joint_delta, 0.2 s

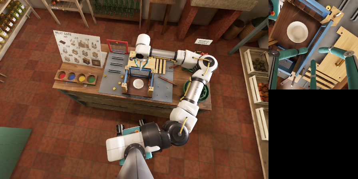R joints 100 46 -97 112 95 -87 84, 559 -178 197, 1 0 -100, 95 -32 0, 33, tips 0 -24 199, 19 11 199, -20 11 199. Torso joints 373. Base. Camera 55 -19 1072, 35 -7 -93, -21 -98 0

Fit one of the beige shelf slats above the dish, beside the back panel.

R522527514469524470318500t500500500i499500500m500500500 B500500500
